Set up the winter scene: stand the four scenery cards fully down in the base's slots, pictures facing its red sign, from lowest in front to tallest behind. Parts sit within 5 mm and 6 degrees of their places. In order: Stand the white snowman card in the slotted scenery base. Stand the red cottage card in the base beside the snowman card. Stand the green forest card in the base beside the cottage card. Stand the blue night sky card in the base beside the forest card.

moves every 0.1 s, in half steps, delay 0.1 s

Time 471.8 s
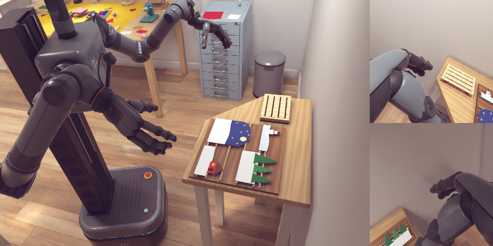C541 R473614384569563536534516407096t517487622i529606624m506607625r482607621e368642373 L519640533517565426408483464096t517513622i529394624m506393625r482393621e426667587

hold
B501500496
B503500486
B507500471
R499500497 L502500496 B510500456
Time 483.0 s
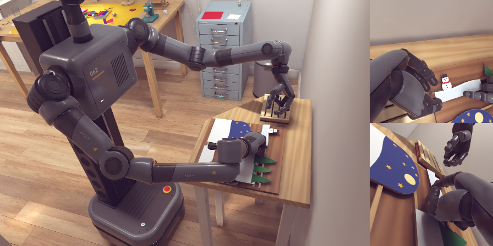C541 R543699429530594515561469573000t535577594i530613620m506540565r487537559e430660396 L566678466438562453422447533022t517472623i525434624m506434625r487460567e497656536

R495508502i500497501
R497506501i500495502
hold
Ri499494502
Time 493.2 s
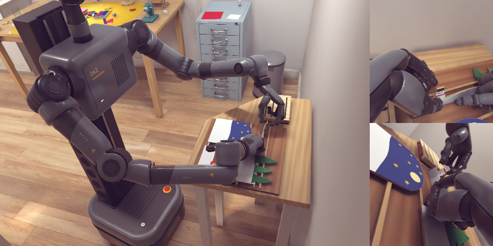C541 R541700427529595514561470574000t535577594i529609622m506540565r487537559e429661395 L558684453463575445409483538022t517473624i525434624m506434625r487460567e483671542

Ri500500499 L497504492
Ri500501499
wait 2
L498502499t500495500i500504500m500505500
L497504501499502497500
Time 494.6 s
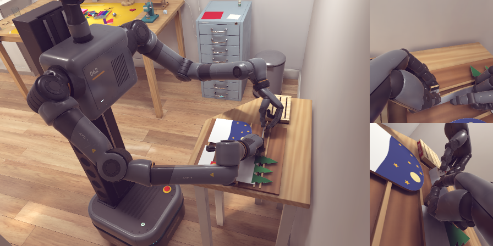C541 R542700427529595514561470574000t535577594i529609620m506540565r487537559e429661395 L557685452464575444409484538001t517463624i524443624m506446626r487460567e482671541

R498494499 Lt500498499m500502499
R493486501i500500501 L500500500t501489496i500504498m500507497r500500499
R486478502i500501500 L500492500t503479492i499507496m500511495r500500497
R484472501e486504488 L502480501t504473488i499511495m500513493
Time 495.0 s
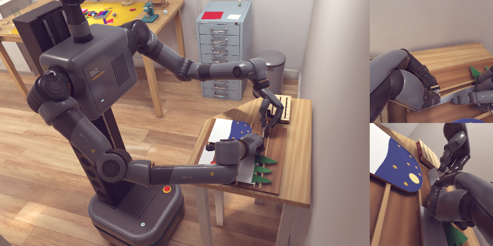C541 R541698427529595514561470573000t535577594i530610621m506540565r487537559e428661394 L557685452463575444409484539000t517462624i524446625m506447625r487460567e482671541

R486476502 L505466503i499512495r500500497
R493484501 L508458511r500500497
R497494501 L514460534t503476489r500500497
R497498501 L522470561501498503500r500500497
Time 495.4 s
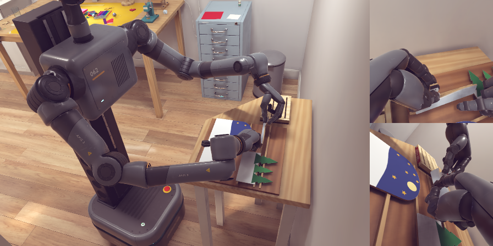C541 R538693427529595514561470573000t535577594i530610620m506540565r487537559e426662392 L558679453464575445409484538000t517460623i524445624m506448625r487460563e484670541

R488498496 L528480585
R475496492 L532488595501498503500r500500497
R447492481 L531496597501498503500
R423486471 L529502592501498503500
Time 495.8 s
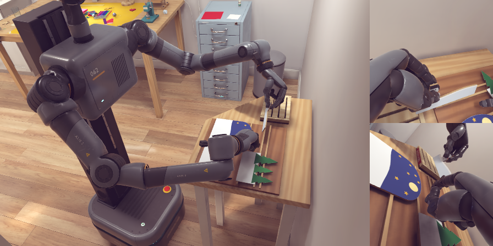C541 R536693426529595514561470573000t535577594i530610620m506540565r487537559e423663390 L564674470463575444409483537000t517460623i524445624m506448625r487460560e485666548

R408484465500500500500 L526508588r500499499
R402484463 L525514583502498501500
R398484463 L522516575
R398484463 L521514563502498501500r500499499
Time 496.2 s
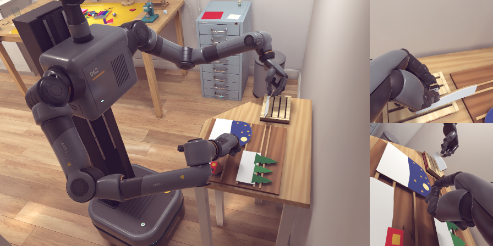C541 R517690419530594514561470573000t535577594i530610620m506540565r487537559e405666381 L570676489463574444408481536000t517460623i524445624m506448625r487459558e484664555

R399482461499500502500e402500481 L515508541
R402484463e405496487 L505504521
R415486469 L503502508
R433490477 L501500503
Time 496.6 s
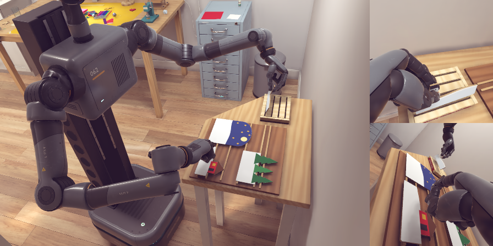C541 R495686412530595513561471573000t535577594i530610620m506540565r487537559e384666376 L573678499463574444408481535000t517460623i524445624m506448625r487458557e484662557

R463494485
R486498493
R496498498500500500500
hold
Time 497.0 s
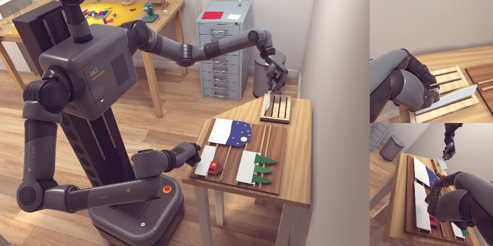C541 R485684408529595513561471573000t535577594i530610620m506540565r487537559e374664375 L573678499463575444408481535000t517460623i524445624m506448625r487458557e484662557

hold
L497508501497502496500
L497518501497504494500i499513494m500512494r500499500
L497520501496504495500
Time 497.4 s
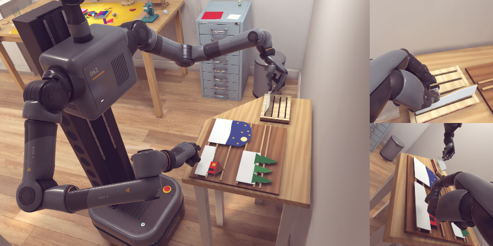C541 R485684408529595513561471573000t535577594i530610620m506540565r487537559e374664375 L573679499464575444408483536000t517460623i524445624m506448625r487458557e483662557

R500500500 L497516501497504496500
L500512500
L501508498
L504504497
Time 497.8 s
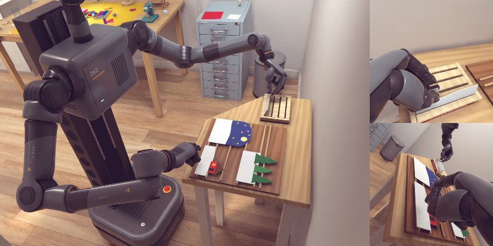C541 R485684408529595513561471573000t535577594i530610620m506540565r487537559e374664375 L573682499465575444409485538000t517460623i524445624m506448625r486457557e482664557

L505502498
L500502500
L495500502
L491500504497500496500
